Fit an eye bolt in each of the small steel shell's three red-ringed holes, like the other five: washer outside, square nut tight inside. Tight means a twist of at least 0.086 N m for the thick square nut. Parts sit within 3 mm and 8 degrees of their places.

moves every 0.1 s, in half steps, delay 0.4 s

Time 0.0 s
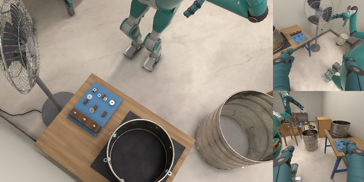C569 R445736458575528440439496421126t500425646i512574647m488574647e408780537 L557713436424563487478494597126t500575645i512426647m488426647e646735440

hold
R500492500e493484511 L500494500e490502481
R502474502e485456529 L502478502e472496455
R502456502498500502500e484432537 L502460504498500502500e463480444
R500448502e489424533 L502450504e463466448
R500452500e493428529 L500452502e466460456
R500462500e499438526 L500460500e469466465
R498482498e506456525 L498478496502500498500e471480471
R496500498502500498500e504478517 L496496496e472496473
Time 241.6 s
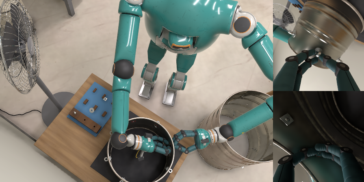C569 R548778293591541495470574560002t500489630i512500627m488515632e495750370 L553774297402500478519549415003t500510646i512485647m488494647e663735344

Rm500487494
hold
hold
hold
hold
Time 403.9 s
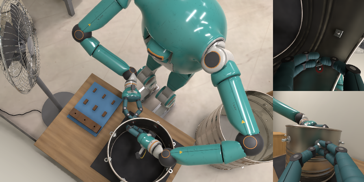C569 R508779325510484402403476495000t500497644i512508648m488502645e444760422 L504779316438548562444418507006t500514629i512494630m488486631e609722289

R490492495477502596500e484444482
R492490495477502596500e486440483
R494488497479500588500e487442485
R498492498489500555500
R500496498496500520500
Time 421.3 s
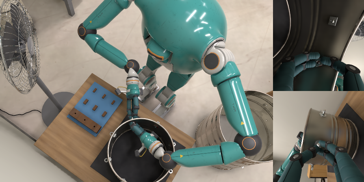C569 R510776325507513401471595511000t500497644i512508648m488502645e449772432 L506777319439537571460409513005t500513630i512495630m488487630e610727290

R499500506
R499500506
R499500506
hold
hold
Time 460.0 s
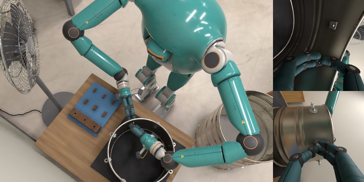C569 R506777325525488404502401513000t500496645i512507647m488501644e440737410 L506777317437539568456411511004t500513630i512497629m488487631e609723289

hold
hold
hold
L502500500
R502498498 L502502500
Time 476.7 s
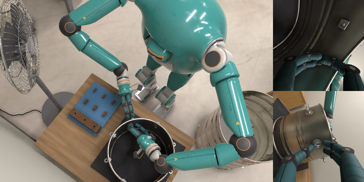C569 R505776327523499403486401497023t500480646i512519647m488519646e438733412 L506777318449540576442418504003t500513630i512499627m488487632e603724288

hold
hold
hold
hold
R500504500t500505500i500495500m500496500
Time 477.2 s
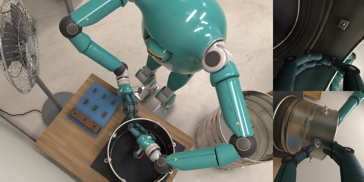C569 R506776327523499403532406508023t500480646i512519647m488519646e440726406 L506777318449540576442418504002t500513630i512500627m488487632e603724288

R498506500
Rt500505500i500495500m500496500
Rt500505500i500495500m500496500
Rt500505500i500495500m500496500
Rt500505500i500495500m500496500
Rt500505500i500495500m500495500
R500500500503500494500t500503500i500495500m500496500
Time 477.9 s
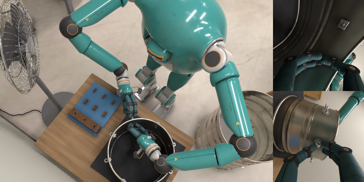C569 R505776327523499403532406508014t500484646i512515647m488516646e440727407 L506777318449540576442418504002t500513630i512500627m488487632e603724288

R502502500510500457500t500500499i500495500m500495500
R502506500520500418500i500499499m500495500e487540531
R502508500524500400500i500500499m500495500 L500500504
R504504500524500398500t500507498i500495498m500497499
R504504502524498398500t500517493i500486495m500491495e492548537
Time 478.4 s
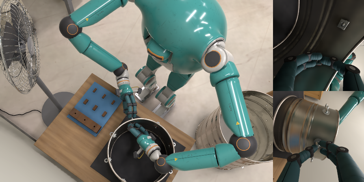C569 R505776327523500403527404507002t500490646i512508647m488510646e439729408 L506777318449540576442418504002t500513630i512500627m488487632e603724288

R506502503524498396500t500525487i500479490m500485491
R506500503524500396500t500524486i500477488m500485491e498548536
R506498503524500396500i500476487
R504498502522500396500
R504496504522500396500t500521488i500475487e508548541
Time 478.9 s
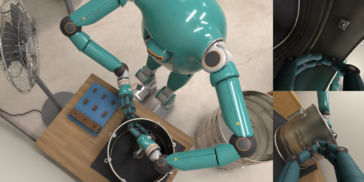C569 R506778327523500403439422485000t500493644i512508647m488502644e437742419 L506777318449540576442419504002t500513630i512500627m488487632e603724288

R504496504524500396500
R504496504524500398500
R502498504524500396500 Lt500492495m500514492
R502496504524500396500i500474486e520550538
R502496504524500396500
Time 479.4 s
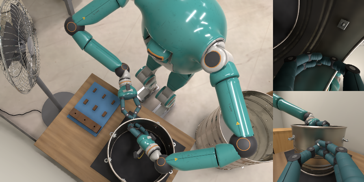C569 R508778327523500403403501477000t500495644i512508647m488500643e438753427 L506777318449540576442418504002t500513630i512500627m488486632e603724288

R500496502521500404500
R500496502514500439500
R500498502504500476500
hold
hold
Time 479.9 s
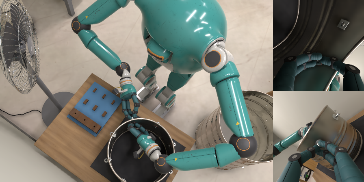C569 R509777327523500403455589490000t500495644i512508647m488500643e445769439 L506777318449540576442419504003t500513630i512500627m488487632e603724288

Rt500516491i500480489m500491495
Rt500505497i500493497m500497498
Rt500499500i500501500m500501500
Rt500498500i500502500m500502500
Rt500498500i500503500m500503500
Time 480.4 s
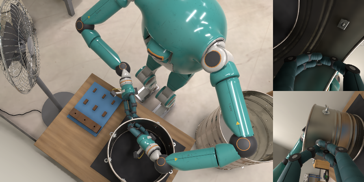C569 R509776327523500403473596493000t500495644i512508647m488500643e446771440 L506777318449540576442418504003t500513630i512500627m488487632e603723288

Rt500497500i500503500m500504500
Rt500487500i500511499m500513502
Rt500485501i500512499m500514503
Rt500490501i500507499m500513503
Rt500497501i500502500
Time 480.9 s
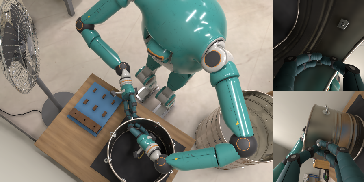C569 R509776327523500403473596493000t500492644i512511648m488502643e446771440 L506777318449540576442418504003t500513630i512500627m488487632e603723288

Ri500499500m500504501
hold
R500500502499500508500i500499500
R500502500490500543500m500501500
R498504500480500580500
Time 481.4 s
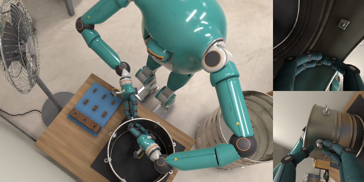C569 R509776327523500403473596493024t500479646i512521647m488518646e446771440 L506777318449540576442418504003t500513630i512500627m488487632e603724288

R496504500476500600500e470444459
R496504500476500604500
R496502500476500604500
R496502500476500602500
R496502500476500602500e488446459
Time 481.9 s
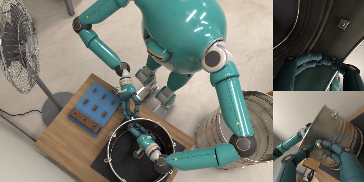C569 R508777327523500403430569483023t500479646i512520647m488519646e441764435 L506777318449540576442418504003t500513630i512500627m488487632e603724288

R496500500476500604500
R496498498476500604500
R496500500476502602500e498450460
R496498500476502602500
R496496500476500604500
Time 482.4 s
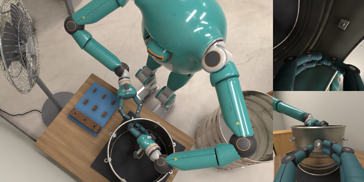C569 R507778327523499403404486477023t500479646i512520647m488519646e437752427 L506777318449540576442418504003t500513630i512500627m488487632e603724288

R498496498476500604500e506448458
R498496498476500604500t500505500i500495500m500496500
R498496500476502602500i500494500m500495500e514450457
R500494500477502596500t500506500i500494500
R500496500486500561500t500506500i500494500m500495500
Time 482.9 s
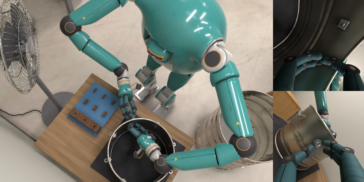C569 R506777327523500403459409491023t500479646i512520647m488519646e437739416 L506777318449540576442418504003t500513630i512500627m488487632e603724288

Rt500505500i500494500m500495500
Rt500506500i500494500m500495500
R500500500500500500500t500506500i500494500m500495500
Rt500506500i500494500m500495500
R502500500501500492500t500500499i500499499m500495500
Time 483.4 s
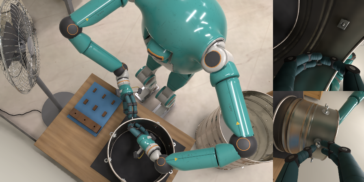C569 R505777327523500403532406508010t500487646i512513647m488514647e440727407 L506777318449540576442418504003t500513630i512500627m488487632e603724288

R502502500510500455500t500503499i500496499m500499500
R502504500520500416500t500513494i500489495m500493497e487538531
R504506500524500398500t500521489i500484492m500488493
R504504500524500394500t500514493i500487494m500493496e490548537
R504504502524498394500i500486494
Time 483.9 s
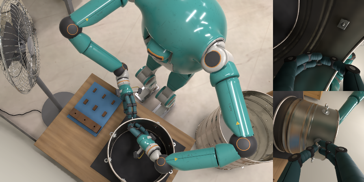C569 R505777327523500403519402505000t500490646i512509648m488506647e439729408 L506777318449540576442418504003t500513630i512500627m488487632e603724288

R504502502524498394500t500514493i500484492m500494497
R504500504524500394500t500516491i500482491m500492496e496550540
R506498505524500394500t500518490i500480490m500490495
R506498503524498394500t500521488i500478488m500489494
R504496504524498394500t500523486i500476487m500487493e508548541
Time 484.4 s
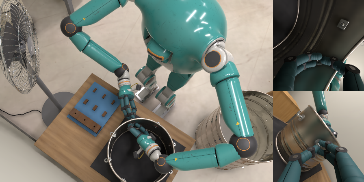C569 R507778326523500403430430483000t500495645i512508648m488502644e437743419 L506777318449540576442418504003t500513630i512500627m488487632e603723288

R504496504525500392500t500522486i500475486m500488493
R504494504524500394500m500488493
R504494504524500394500e518552540
R502494502524500394500
R500494502524500394500
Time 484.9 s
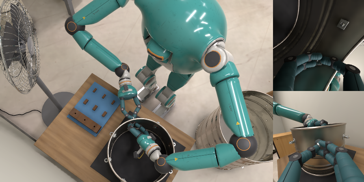C569 R508778327523500403404515477000t500496644i512508648m488500643e438753427 L506777318449540576442418504002t500513630i512500627m488487632e603724288

R500494502522500400500
R500496502514500437500
hold
hold
Rt500516491i500480490m500491495
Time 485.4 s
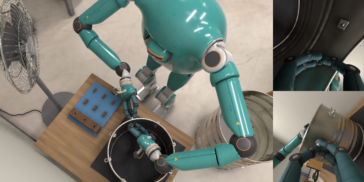C569 R509777327523500403462592491000t500496644i512508648m488500643e443768438 L506777318449540576442418504003t500513630i512500627m488487632e603724288

Rt500506497i500493497m500497498
R500498502t500499500i500501500m500501500
Rt500498500i500502500m500502500
Rt500497500i500503500m500503500
Rt500497500i500503500m500504500
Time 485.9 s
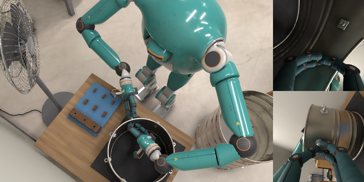C569 R509776327523500403480598495000t500496644i512509648m488500643e446772441 L506777318449540576442418504003t500513630i512500627m488487631e603724288

Rt500488501i500511499m500514502
Rt500486500i500509498m500514502 Lt500491494m500512494
Rt500490501i500506499m500512503
Rt500496500
Rm500503501
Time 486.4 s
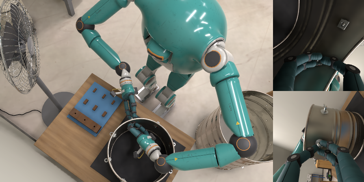C569 R509776327523500403479598495004t500489645i512514648m488507644e446772441 L506777319449540576442418504003t500513630i512500627m488487631e603724288

Ri500499500m500502500
R500500502497500506500
R500502502490500541500e483476484
R498504500480500582500
R496504498476500600500
R496506500476500602500
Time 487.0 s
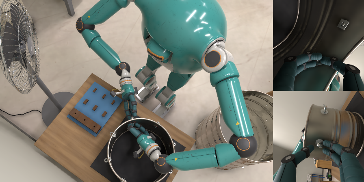C569 R509776327523500403478598495023t500480645i512520647m488519646e446772441 L506777319449540576442418504003t500513630i512500627m488487631e603724288

R496504502476500604500e478444460
R496504502476500604500
R496502500476500604500
R496500500476502602500e490448459
R496498498476500602500
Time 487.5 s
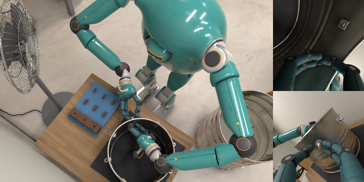C569 R508777327523500403417551480023t500480645i512519647m488519646e439759432 L506777319449540576442418504003t500513630i512500627m488487631e603724288

R496498498476500602500
R496498500476500604500e500450460
R496498500476500604500
R498496500476500602500e508448459
R498496500476502602500t500504500i500496500m500496500
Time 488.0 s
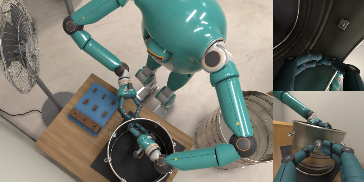C569 R507778327523500403413455479023t500480645i512519647m488519646e437745421 L506777319449540576442418504003t500513630i512500627m488487631e603724288

R498496498476502604500i500495500e514450457
R500498500477500596500t500504500i500495500m500496500
R500496500486500561500t500504500i500495500m500496500
R500498500t500504500i500495500m500496500
Rt500504500i500495500m500496500
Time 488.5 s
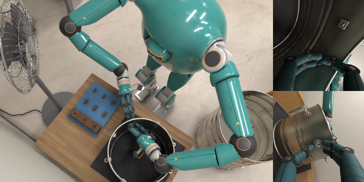C569 R505777327523500403489401498019t500482645i512518647m488518646e439731410 L506777319449540576442418504003t500513630i512500627m488487631e603724288

R500500500500500500500t500504500i500495500m500495500
Rt500504500i500495500m500495500
R500500500501500492500t500504500i500495500m500495500
R502502500510500457500t500499500i500498500m500495500e495518514
R502504500520500418500t500501500m500498500
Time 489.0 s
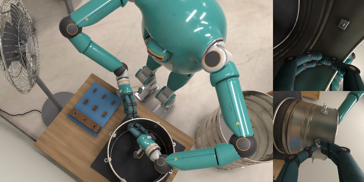C569 R505777327523500403526404506007t500488645i512511647m488512646e440728407 L506777319449540576442418504003t500513630i512500627m488487631e603724288

R502506500524500398500t500510495i500491496m500494497e486546537
R504506502524500396500t500521490i500484492m500487493
R506504501524498396500t500526485i500478488m500482490e492550537
R504502502522498396500t500523486m500486492
R504500504524500398500i500476487e498548540
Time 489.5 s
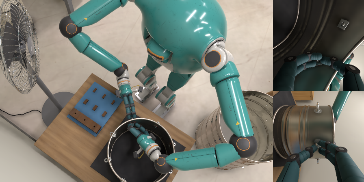C569 R506777327523500403485401496001t500489646i512508647m488506646e438735413 L506777319449540576442418504003t500513630i512500627m488487631e603724288

R506498505524500396500t500521488
R506498505524500396500e504548539
R504498504524500396500
R504496504524500396500
R504496504522500396500e514548540
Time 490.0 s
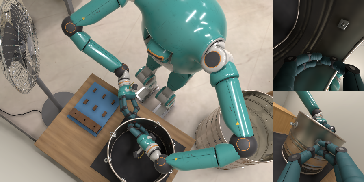C569 R507778326523500403411459479000t500495643i512507647m488499643e437749423 L506777318449540576442418504002t500513630i512500627m488487632e603724288

R502494504522500396500i500475486m500488494
R502494504524498396500
R502494504524500396500
R500494502522500402500
R500496502514500439500
